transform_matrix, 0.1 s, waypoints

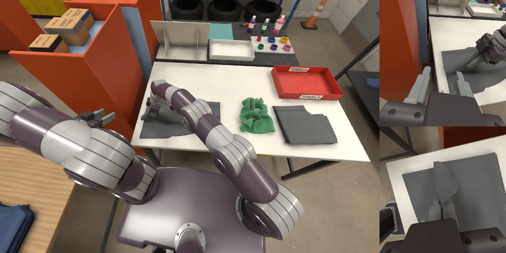R 444 311 111, -1 32 -95, 99 10 2, 6. L 311 455 248, 86 -12 -51, -14 -99 -1, 46. Base. Head 12 60. Camera 7 17 813, 49 10 -87, 20 -98 0
right matrix: -0.099 0.995 -0.011 0.444 0.942 0.098 0.321 0.311 0.321 0.021 -0.947 0.111; gripper: 0.006
left matrix: 0.499 -0.141 0.855 0.311 -0.079 -0.990 -0.117 0.455 0.863 -0.009 -0.505 0.248; gripper: 0.046
base: 0.000 0.000 0.000
head: 0.202 1.049

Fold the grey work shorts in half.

right matrix: -0.123 0.991 0.060 0.440 0.940 0.097 0.326 0.312 0.317 0.097 -0.944 0.111
left matrix: 0.488 -0.137 0.862 0.312 -0.074 -0.990 -0.116 0.455 0.869 -0.008 -0.494 0.248
head: 0.200 1.048
